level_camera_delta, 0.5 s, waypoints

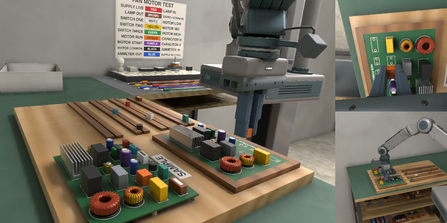R 144 139 424, -1 100 1, -82 0 -57, 13. Camera 216, 2 26 96, 100 -6 0

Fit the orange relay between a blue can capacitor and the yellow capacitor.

R502524496500502500487
